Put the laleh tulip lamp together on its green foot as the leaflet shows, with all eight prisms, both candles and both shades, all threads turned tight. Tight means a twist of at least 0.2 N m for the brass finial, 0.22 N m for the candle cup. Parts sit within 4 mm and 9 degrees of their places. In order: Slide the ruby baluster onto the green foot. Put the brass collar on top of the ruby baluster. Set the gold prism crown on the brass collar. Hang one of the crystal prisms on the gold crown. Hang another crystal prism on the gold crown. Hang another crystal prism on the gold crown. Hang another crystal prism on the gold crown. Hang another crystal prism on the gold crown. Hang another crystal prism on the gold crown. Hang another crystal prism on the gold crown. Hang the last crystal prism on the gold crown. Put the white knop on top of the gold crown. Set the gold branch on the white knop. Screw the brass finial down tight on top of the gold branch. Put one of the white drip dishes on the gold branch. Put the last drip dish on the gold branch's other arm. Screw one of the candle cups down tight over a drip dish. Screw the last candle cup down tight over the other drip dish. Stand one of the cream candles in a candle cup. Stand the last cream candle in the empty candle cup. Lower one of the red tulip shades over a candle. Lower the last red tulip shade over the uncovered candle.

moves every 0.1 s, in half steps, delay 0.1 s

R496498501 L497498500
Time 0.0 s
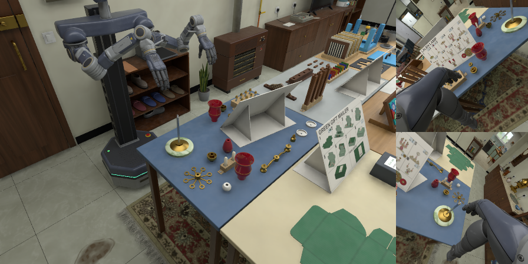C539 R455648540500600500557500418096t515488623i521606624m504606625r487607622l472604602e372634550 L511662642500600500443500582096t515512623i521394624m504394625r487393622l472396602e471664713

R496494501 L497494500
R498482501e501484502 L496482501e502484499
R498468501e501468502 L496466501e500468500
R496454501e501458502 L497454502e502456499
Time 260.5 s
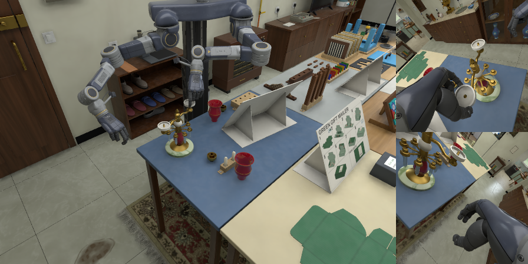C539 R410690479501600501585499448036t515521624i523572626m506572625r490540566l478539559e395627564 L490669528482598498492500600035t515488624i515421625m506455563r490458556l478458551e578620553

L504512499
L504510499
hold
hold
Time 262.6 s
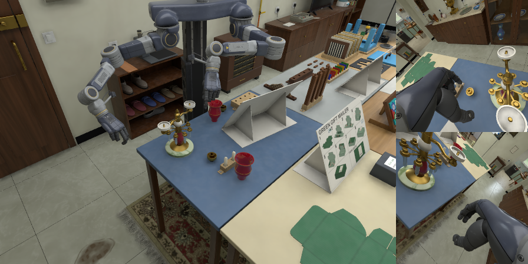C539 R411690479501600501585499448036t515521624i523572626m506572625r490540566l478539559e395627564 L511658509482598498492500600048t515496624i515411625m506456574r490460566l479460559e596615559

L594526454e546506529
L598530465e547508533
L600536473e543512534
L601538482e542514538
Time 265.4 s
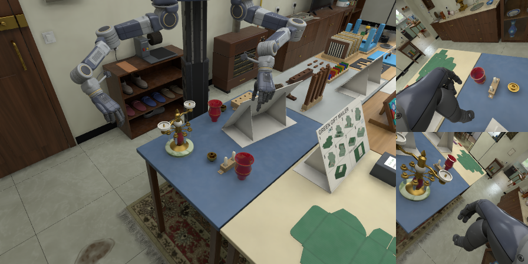C539 R410663480501600501585499448036t515521624i523572626m506572625r490540566l478539559e395602564 L565650496482598498492500600048t515496624i515411625m506456574r490460566l479460559e623601585

R504464499e500458498 L502466498e496452489
R504474499e500464498 L505476497e496458491
R504488499e502476498 L505490497e494470491
hold
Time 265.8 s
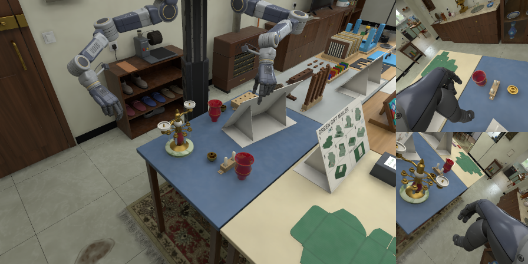C539 R410655480501600501585499448036t515521624i523572626m506572625r490540566l478539559e395593564 L565642496482598498492501600048t515496624i515411625m506456574r490460566l479460559e623592585

hold
hold
hold
R506500501t500499500i500501500m500501500
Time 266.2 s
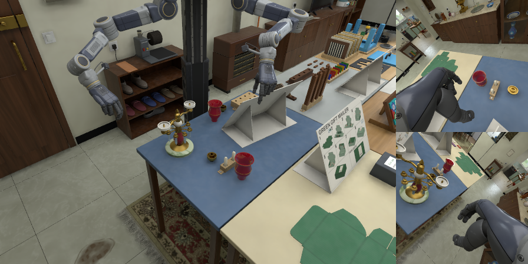C539 R411655479501600501585499448036t515521624i523572626m506572625r490540566l478539559e395592564 L565642496482598498492500600048t515496624i515411625m506456574r490460566l479460559e623591585

R528500505500492500500t500491500i500510500m500509500
R553502508500484500500t500488500i500512500m500512500
R583502515500478500500t500490500e500498500
R602502522500472502500e498492498
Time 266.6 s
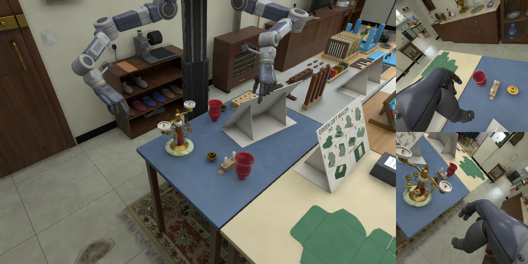C539 R418655481501600501589499455055t515512624i523582626m506582625r490540566l478539559e395593564 L565642496482598498492501600048t515496624i515411625m506456574r490460566l479460559e623591585

R606500531500468502500e499492496
R605502539500468500500e501498496
R602502545500468498500e503502494
R599502550502468498500e503500494
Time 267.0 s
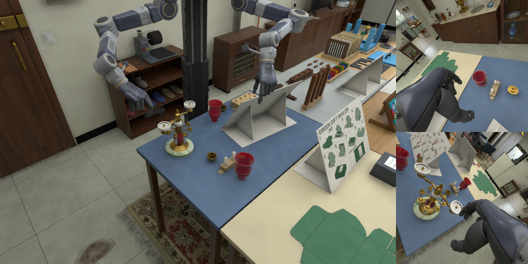C539 R441655489500600500597500478060t515509624i523584626m506584625r490540566l478539559e395592563 L565642496482598498492500600048t515496624i515411625m506456574r490460566l479460559e623591585

R596502556502468500500e501496496
R595502560500470500500e501498496
R590502565500470500500e503498492
R587502569500468500500e504496491
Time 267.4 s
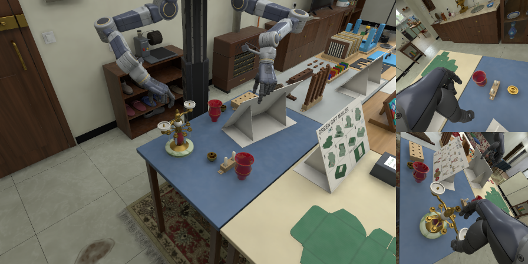C539 R462655502500600501600500501060t515509624i523584626m506584625r490540566l478539559e397593561 L565642496482598498492500600048t515496624i515411625m506456574r490460566l479460559e623591585

R585504570500468500500e506500487
R585502570500468500500e509500481
R585502570500468498500e515500474 L502502498
R585502570502468498500e520500467
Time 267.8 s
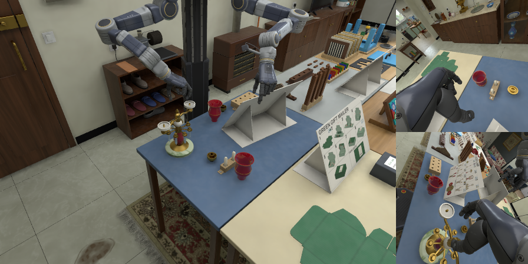C539 R480655518500600500596500526060t515509624i523584626m506584625r490540566l478539559e399593556 L565642496482598498492500600048t515496624i515411625m506456574r490460566l479460559e623591585

R585504572502470500500e525502462
R585502572500470500500e534500455
R585502570500468500500e541502451
R585504572500468500500e552504446
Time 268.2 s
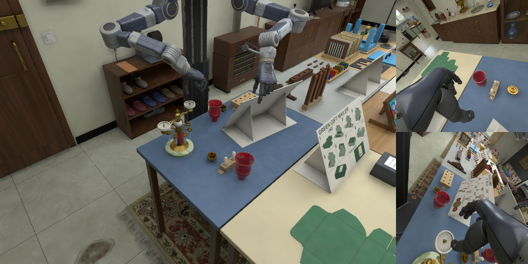C539 R498655534499600500587500549060t515509624i523584626m506584625r490540566l478539559e407594546 L565641496482598498492500600048t515496624i515411625m506456574r490460566l479460559e623591585

R585506572500468498500e561506446
R583508572500468498500e570510448
R580516575500470500500e580514451
R576526577500470500500e585516458
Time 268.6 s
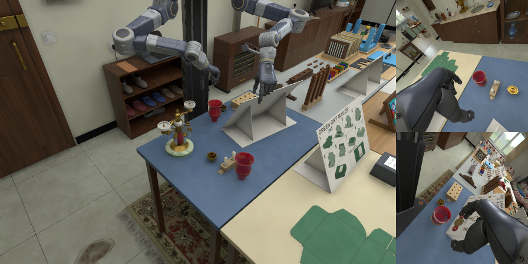C539 R516656551499600500573500569060t515509624i523584626m506584625r490540566l478539559e423596532 L565642496482598498492500600048t515496624i515411625m506456574r490460566l479460559e623591585

R570538576500468498500e587522469
R561550576500468498500e587528479
R552560574500470498500
R542570571500470500500
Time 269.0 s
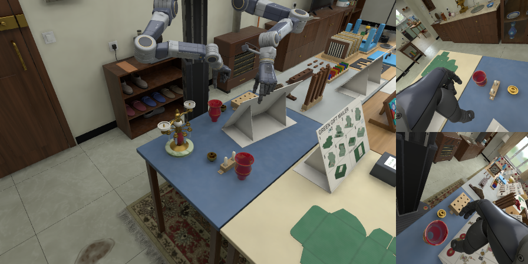C539 R530665568499600500554500584060t515509624i523584626m506584625r490540566l478539559e445602524 L565642496482598498492500600048t515496624i515411625m506456574r490460566l479460559e623591585

R533580567500468500500
R525586563500468498500e564540518
R522590559500468498500e559538523
R519592554500470498500e556540528
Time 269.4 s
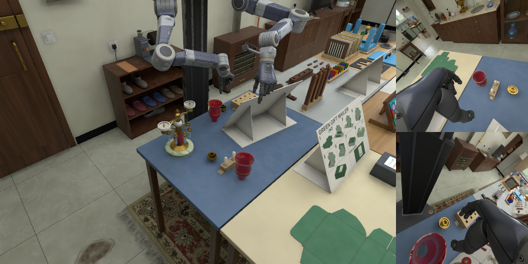C539 R536683583499600500532500595060t515509624i523584626m506584625r490540566l478539559e463612526 L565641496482598498492500600048t515496624i515411625m506456574r490460566l479460559e623591584

R514592547500472498500e549538531
R512586537500474500500e543534532
R510574522500478500500e533528528
R508560512500482498500e520520522
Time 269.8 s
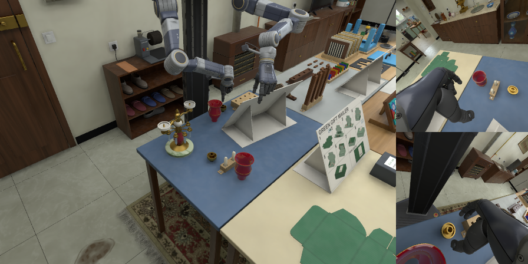C539 R539702593499600500511500599060t515509624i523584626m506584625r490540566l478539559e477622534 L565642496482598498492500600048t515496624i515411625m506456574r490460566l479460559e623591584

R505534505500490498500
R502512500
R503504496
hold
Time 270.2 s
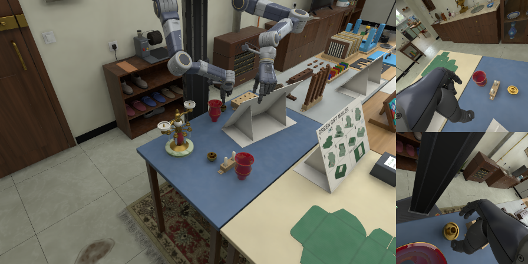C539 R539708594500600500505500600060t515509624i523584626m506584625r490540566l478539559e480626538 L565642496482598498492500600048t515496624i515411625m506456574r490460566l479460559e623591584

hold
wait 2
R506504499
hold
hold
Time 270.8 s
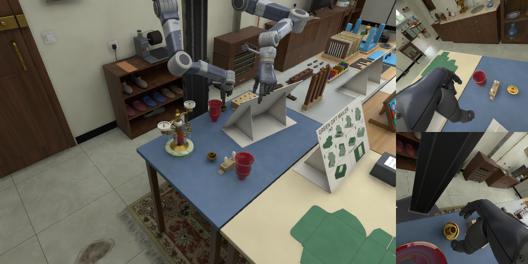C539 R539708594500600500505500600060t515509624i523584626m506584625r490540566l478539559e480626538 L565642496482598498492500600048t515496624i515411625m506456574r490460566l479460559e623591584

hold
R503526496
R501550496
R502558498
R504552499500500502500
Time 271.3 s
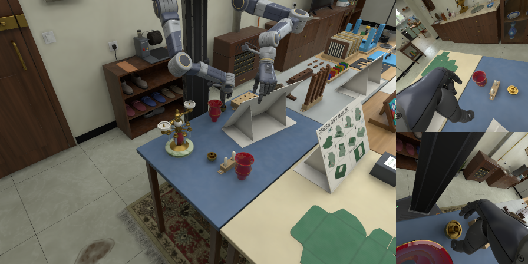C539 R539713594500600500505500600060t515509624i523584626m506584625r490540566l478539559e481628541 L565642496482598498492500600048t515496624i515411625m506456574r490460566l479460559e623591584

R502534498e503504505
hold
hold
hold
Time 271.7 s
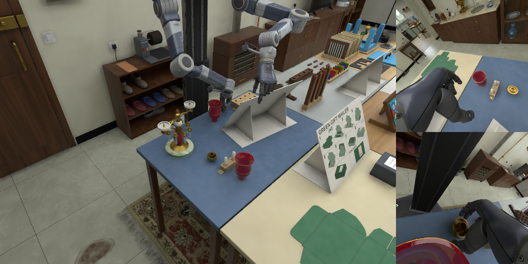C539 R539720594499600500505500600060t515509624i523584626m506584625r490540566l478539559e482631544 L565642496482598498492500600048t515496624i515411625m506456574r490460566l479460559e623591584

R506504499t500510500i500492500m500492500
Rt500514500i500489500m500488500
R506504499t500513500i500489500m500488500
Rt500499500i500500499m500501500
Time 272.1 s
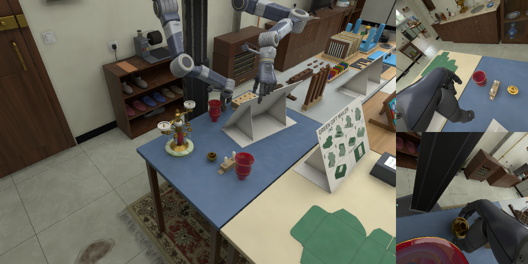C539 R539720594499600500505500600047t515516624i524578626m506578625r490540566l478539559e483631544 L565642496482598498492500600048t515496624i515411625m506456574r490460566l479460559e623591584

Rt501504499i500499499m500501499r500500499l501500499
Rt501511498i499496499m500498499r500500497l501500497
Rt501514498i499494500m500495499
Ri499493499m500495499r500500497
R504500499t501514498i499490499m500492499r500500497l501501497
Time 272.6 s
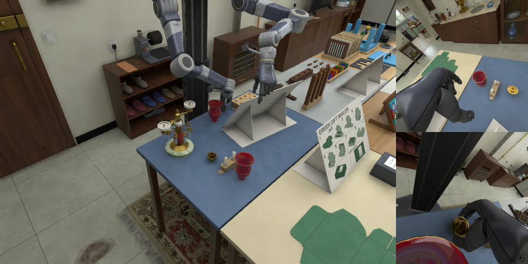C539 R539720594499600500505500600043t515519624i524577625m506577625r490540564l479539557e483631544 L565642496482598498492500600048t515496624i515411625m506456574r490460566l479460559e623591584

R504494499m500492498
R502476498r500500497
R503452496t501515497r500500497l500500498
R499424492e478458453
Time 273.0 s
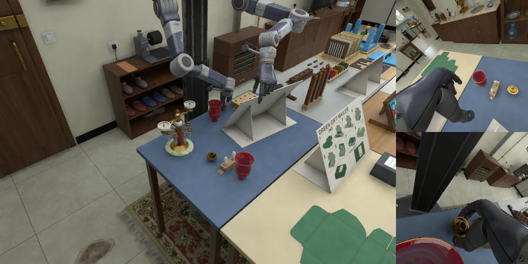C539 R539718594499600500505500600042t515518624i523576626m506575625r490540561l479540554e482630543 L565642496482598498492500600048t515496624i515411625m506456574r490460566l479460559e623591584

R496404487e473446444
R489398482502500500500r500501498l500501499e467444445
R482400474e460444450
R474404463e451444455
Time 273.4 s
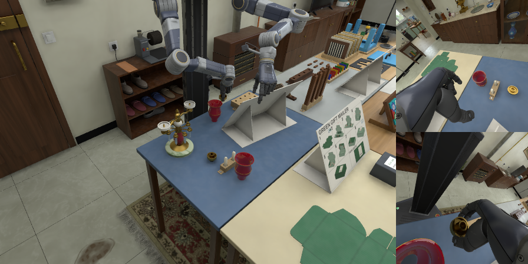C539 R538697591500600500505500600042t515518624i523576626m506575625r491540558l479540553e477620533 L565642496482598498492500600048t515496624i515411625m506456574r490460566l479460559e623591584

R468412452r499501499l500501499e442444459
R460422442e431446465
R455430435e424448472
R450440428t500515497r500502499e418450481
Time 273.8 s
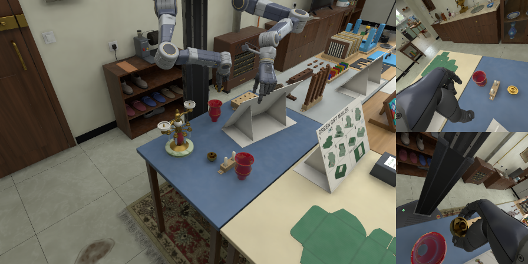C539 R530676581500600500505500600042t515518624i523576626m506575625r490541557l478541551e465609525 L565642496482598498492500600048t515496624i515411625m506456574r490460566l479460559e623591584

R449446424e415452489
R447454421e415456497
R444462419e416456503
R442470414e419458510
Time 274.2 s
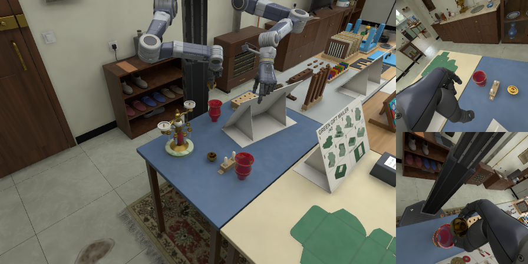C539 R517663565500600500505500600042t514518624i523576626m506575625r490543556l478541551e448600522 L565642496482598498492500600048t515496624i515411625m506456574r490460566l479460559e623591585

R441478412e426464515
R439488412e432468518
R439496412500500500500e442474520
R441506412e452478518
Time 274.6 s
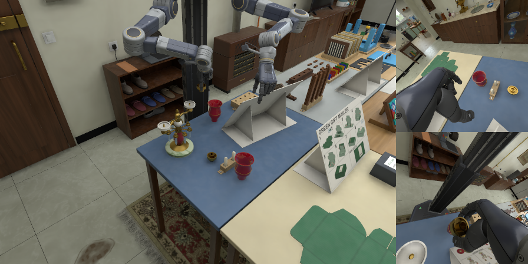C539 R503658546500600501505499600042t514518624i523576626m506575625r490543556l478541551e434593525 L565642496482598498492501600048t515496624i515411625m506456574r490460566l479460559e623591585

R445514419e463484516
R462522442e476494512
R481528468e486500508
R494520487
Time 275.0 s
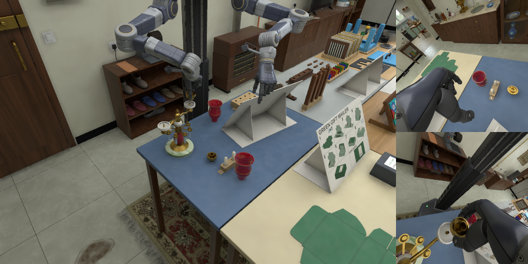C539 R491660530501600501505499600042t514518624i523576626m506575625r490543556l478541551e427591528 L565642496482598498492500600048t515496624i515411625m506456574r490460566l479460559e623591585

Rt502516498
R504502499
hold
R502504498
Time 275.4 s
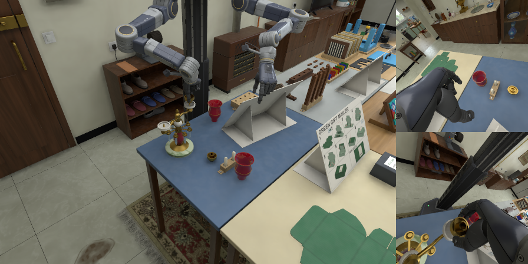C539 R490662528501600501505499600042t515518625i523576626m506575625r490543556l478541551e427592528 L565642496482598498492500600048t515496624i515411625m506456574r490460566l479460559e623591585

R502506498498500502500
R502510498
R502512498
R502512498
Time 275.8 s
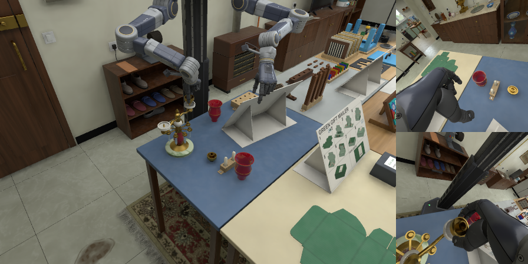C539 R490663528500600499505501600042t515518625i523576626m506575625r490543556l478541551e427592528 L565642496482598498492500600048t515496624i515411625m506456574r490460566l479460559e623591585

R502510498
R502512498
R504512499
R504510499
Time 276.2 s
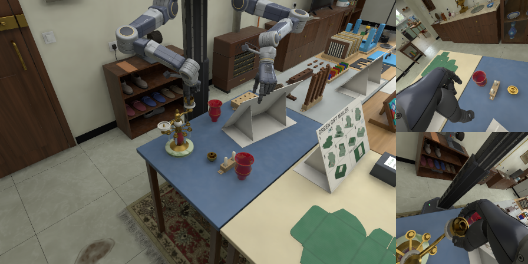C539 R489665528500600499505501600042t515518625i523576626m506575625r490543556l478541551e427594528 L565642496482598498492500600048t515496624i515411625m506456574r490460566l479460559e623591585

hold
R500506498
hold
hold
R500506498500544500500e454500528
